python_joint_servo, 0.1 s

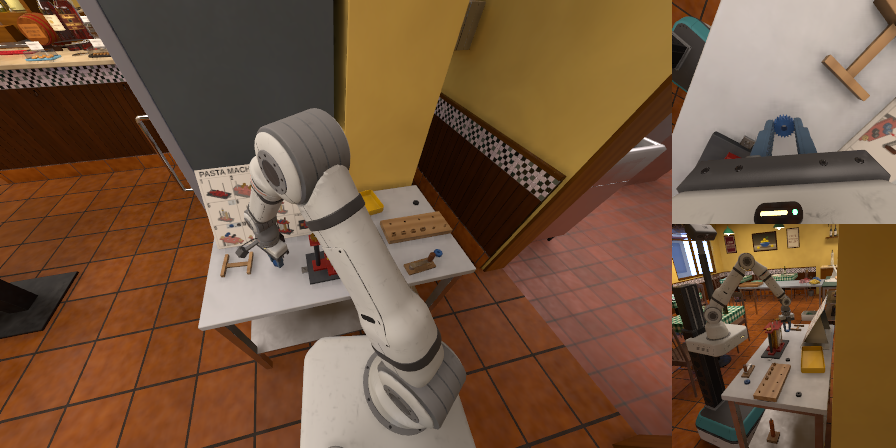R joints -42 36 111 0 33 83, 432 336 52, 0 0 -100, 65 76 0, 27. Torso joints 532. Base. Camera 2 147 721, 66 -3 -75, -4 -100 0
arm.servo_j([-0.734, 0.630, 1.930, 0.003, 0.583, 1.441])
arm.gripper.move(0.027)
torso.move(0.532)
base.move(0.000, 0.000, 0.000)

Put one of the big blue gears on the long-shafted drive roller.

arm.servo_j([-0.696, 0.510, 1.956, 0.002, 0.676, 1.309])
arm.gripper.move(0.019)
